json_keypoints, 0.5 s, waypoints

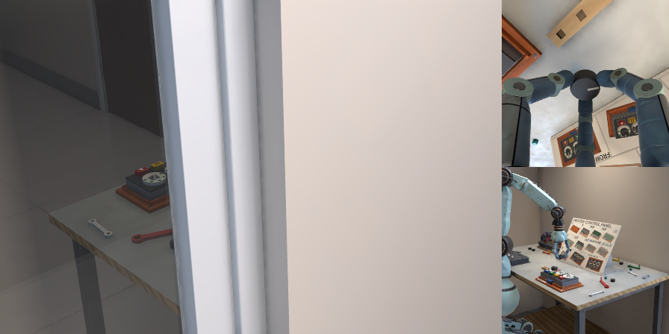R 237 -187 89, 1 1 -100, 93 36 1, 29, tips 0 -23 146, 19 11 146, -19 11 146. Base. Camera 1582 -1351 905, -69 58 -44, 66 75 -4
{"arm": {"points": [235.4, -188.2, 209.2, 213.6, -196.4, 88.9, 259.5, -178.6, 89.4], "thumb": [0.0, -23.2, 145.9], "index": [19.5, 11.3, 146.0], "middle": [-19.1, 11.1, 146.1]}, "base": [0.0, 0.0, 0.000]}

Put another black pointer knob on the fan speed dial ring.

{"arm": {"points": [178.7, -280.2, 223.8, 161.2, -274.7, 103.9, 194.7, -283.4, 103.6], "thumb": [0.0, -17.7, 143.8], "index": [12.3, 7.0, 143.0], "middle": [-11.8, 6.8, 143.0]}, "base": [0.0, -0.1, 0.000]}
